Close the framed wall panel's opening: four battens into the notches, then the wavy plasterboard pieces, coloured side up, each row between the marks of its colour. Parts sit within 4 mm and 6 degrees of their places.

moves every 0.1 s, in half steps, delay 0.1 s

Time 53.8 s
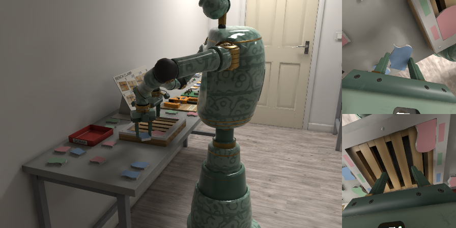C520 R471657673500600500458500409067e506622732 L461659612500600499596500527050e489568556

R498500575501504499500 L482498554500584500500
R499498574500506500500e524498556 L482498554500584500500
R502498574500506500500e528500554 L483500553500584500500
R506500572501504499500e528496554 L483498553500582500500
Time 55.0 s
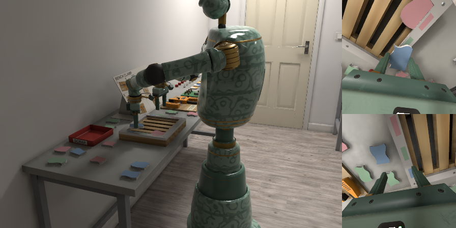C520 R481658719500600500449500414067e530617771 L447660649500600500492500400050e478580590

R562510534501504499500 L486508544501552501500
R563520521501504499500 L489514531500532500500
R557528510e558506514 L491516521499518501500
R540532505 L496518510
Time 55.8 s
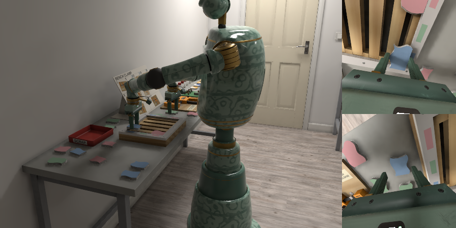C520 R496667725500600501446501416067e547618776 L444665657499600500464500407050e479585599

R501504499
R501502499
hold
hold
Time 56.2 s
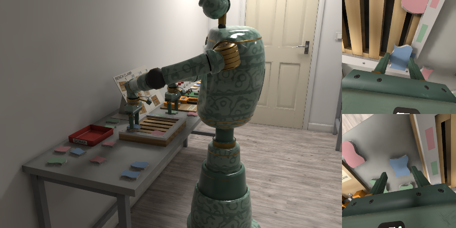C520 R496668725500600501447501415067e547618776 L444665657499600500464500407050e479585599

hold
R497512500 L501500501500502500500
R496526502 L503502503500504500500
R496532502 L503504503
R497532500 L501506501
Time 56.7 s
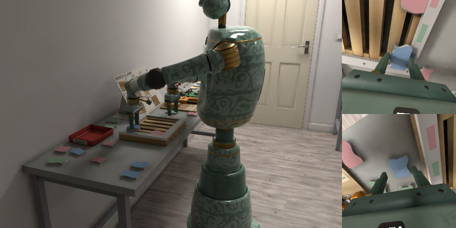C520 R495672725501600501446501416067e548620774 L444666657499600500463500407050e479586600

R500526500e512514487 L500508500
R500520500 L499510499
R500514500 L499508499
R500510500 L497508500
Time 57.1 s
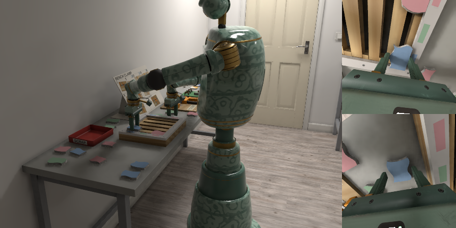C520 R495677725501600501446501416067e550622772 L444668657499600500462500407050e479587601

hold
hold
hold
hold
R500498500500502500500
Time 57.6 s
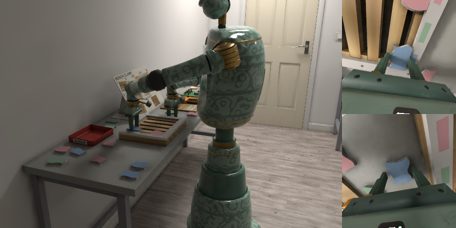C520 R495678725500600501446501416067e550622772 L444669658499600500463500407050e479588601

R500500500500502500460 L500500500500500500516
R500500500500500500460
R503500500500500500460
R503498500500500500490
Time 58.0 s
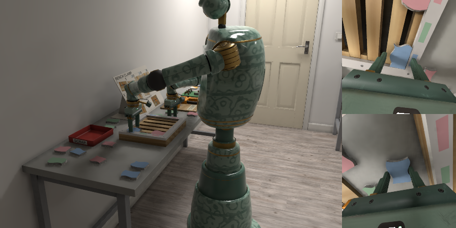C520 R495678725501600501446501416050e550622772 L443669658499600500463500407066e479588601

R500496500500500500490 L501496499
R500482500500500500490 L501482499e496482496
R500464500 L501466493
R499442499 L504460470
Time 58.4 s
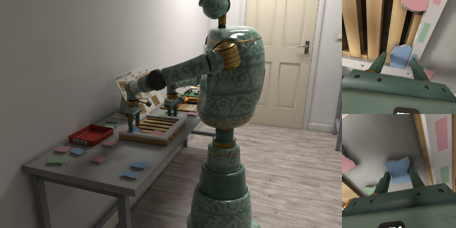C520 R495676725500600501446501416050e549621773 L444666657499600500463500407066e479585600

R493426490 L508462442500498500500
R472426465500498500500 L509472415500496500500
R448438439500494500500 L510484399499494499500
R430462420500492500500 L512492392499494499500
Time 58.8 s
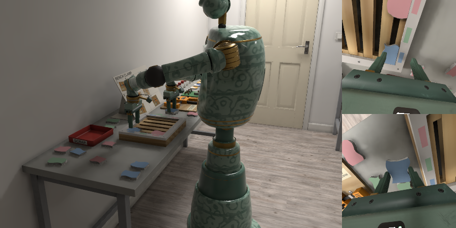C520 R491661721500600501447500415049e536618772 L446659644499600500464500407066e480580583

R424482411500492500500e400518422 L514498392499494499500
R423492410500492500500e412518410 L516500391500494500500e533486410
R421496409499490501500 L516500391500494500500
R421498409499490501500 L514498392499494499500
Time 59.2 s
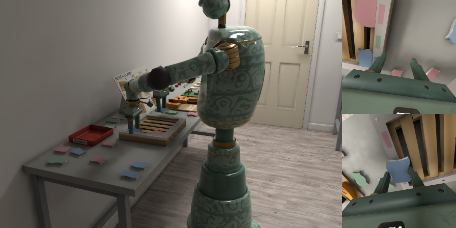C520 R477658704501600501452501412049e520621759 L448659624499600500468500405066e484578568

R421500409500490503500 L514500392499494499500
R421502409500490503500e449498391 L513500391499492499500
R424504411499490501500e459494392 L514502392500492500500
R436508425 L516508394500494500500
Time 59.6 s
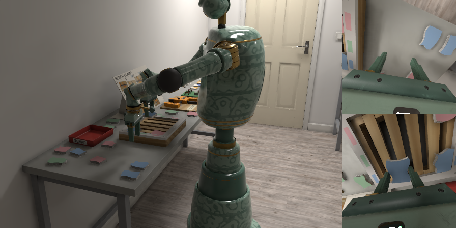C520 R458658682501600501459502409049e504619731 L452659598499600500474500404066e498576547

R453510445499496504500 L516514399499496499500
R468516464499496504500 L512522415499496499500
R481520479 L508528439500496500500
R491522492 L506530464
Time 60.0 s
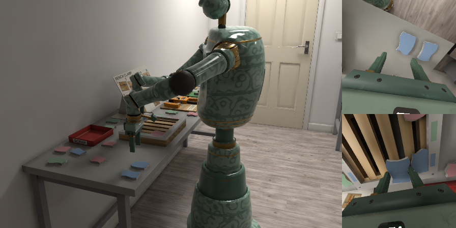C520 R449660671500600501463501407049e500617721 L455663579499600500477500403066e507577539

R499520499 L504528482
R501514501 L503524494
R501506501 L500516500
L501510501
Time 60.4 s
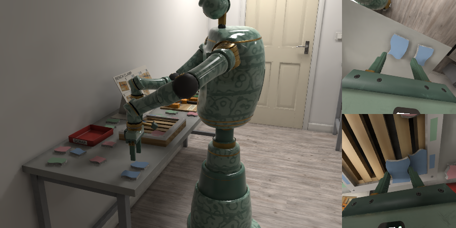C520 R448664671500600500462500407049e501617720 L455668575499600500477500403066e507579540

hold
R500500500 L500500500
hold
hold
hold
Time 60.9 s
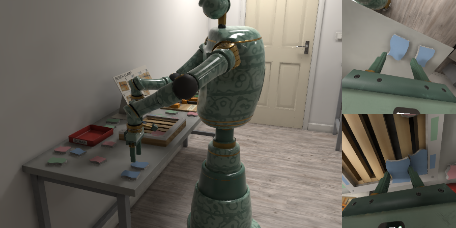C520 R448664671500600500462500407049e501617720 L455669575499600500477500403066e507579540

R501500499500490500500 L506512503e497500503
R500502497500482500500 L511524505500498500500e494504506
R498506496500486500500 L509530505
R500508497500494500500 L504530501
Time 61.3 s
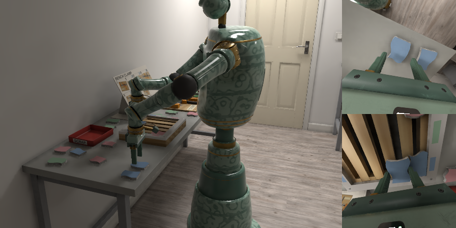C520 R448665670500600500471500404049e501617720 L457674576499600500478500402066e506580541

R500508500 L504526501
R501508501 L501520501
R500508500 L501512501
R497506497 L500508500
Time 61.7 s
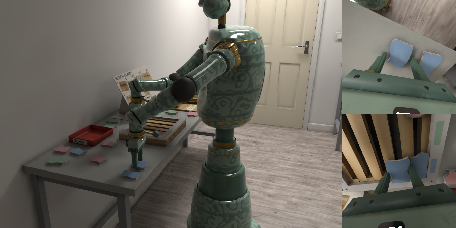C520 R448667670500600501471501404049e501617720 L457678576499600500478500402066e505583542

R497502497 L501504499
hold
hold
hold
hold
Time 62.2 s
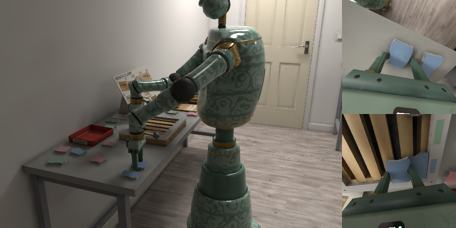C520 R448667670500600501471500404049e501617719 L457679576499600500478500402066e506583542

R500500500500500500516 L500500500500500500460
L500500500500500500460
L501500501500500500460
L501498501500500500490
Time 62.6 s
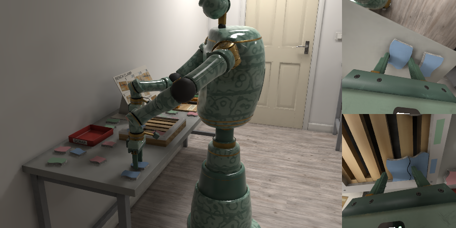C520 R448667670500600501471500404065e501617719 L457679576499600500478500402051e506583542

R501496501 L501496501500500500490
R501480501 L500480500500500500490
R503466506 L500462503500498500500
R506460520500504500500 L500440511500490500500
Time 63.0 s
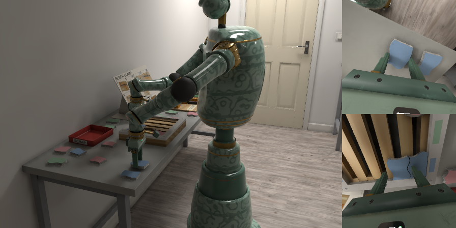C520 R448664670500600501471500404065e500616720 L457675576499600500479500402051e506581541

R509462537500506500500 L499426530500476500500
R511472552500508500500 L499428559500452500500
R513480559501512499500 L499440588500428500500
R514490560500512497500 L500464599500418500500
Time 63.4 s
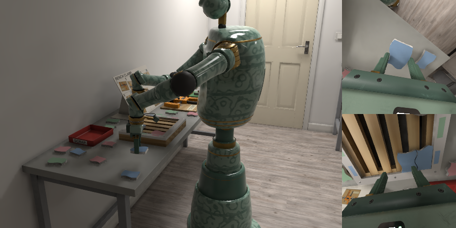C520 R450657680499600501465501406065e501617729 L457661587499600500512500401051e503576542

R516494562499512499500e520510549 L500484602500414500500e443490554
R516496562500514500500 L501496598501414499500
R514498560500514500500 L499496596501414499500
R514500560501514499500 L499498593501414501500
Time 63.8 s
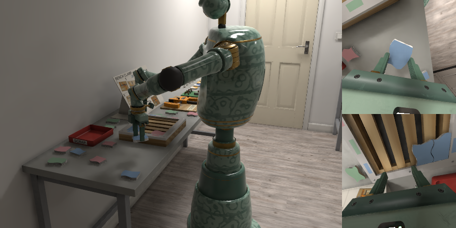C520 R453656693499600500456500410065e506619740 L456659608500600499568499427051e492575554

R513500562501514499500 L499498591501414501500
R514500563500516500500 L501500589501414501500
R516500562500516500500e527502545 L501498589500414500500
R514498560500514500500 L502498588500416500500
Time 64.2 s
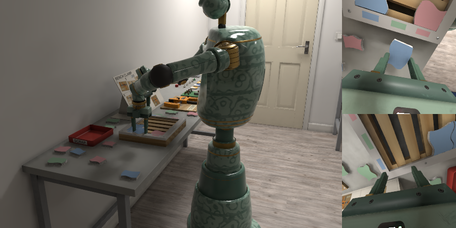C520 R455657705500600500448500415065e509618748 L456659625500600499596500473051e485575565

R514498560501514499500 L501498589503414500500
R514498560501514499500 L501498589503414500500e475492578
R516500562500514500500 L501498592501414501500
R514500563500514500500 L501498595501414501500
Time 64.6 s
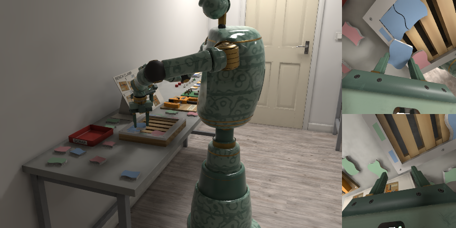C520 R458656719500600501438500422065e516617760 L455659646501600499590500543051e477573586

R514500563500512500500e531494535 L501498598501416501500
R514498560500512500500e530494532 L500500602500416500500
R516500559500512500500e530492532 L501502603500418500500
R513500553500508500500e525492529 L504506592501432501500
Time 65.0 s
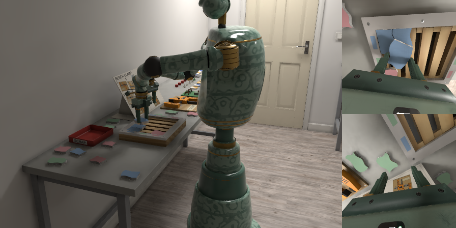C520 R461657732500600500431500428065e523616768 L455659668501600499549500587051e477573608

R511498546500506500500e522492524 L503510575501448501500
R508498527 L501516551503466500500
L501518531503482500500
L500520514
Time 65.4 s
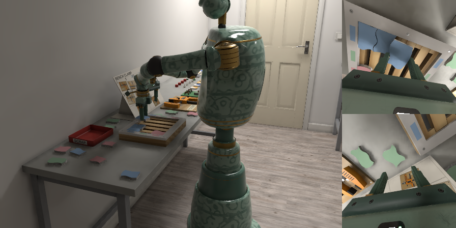C520 R463656739500600500429500430065e526615771 L455662680501600500523500597051e479577620

L500518503
L500512500
L501506499499500501500
hold
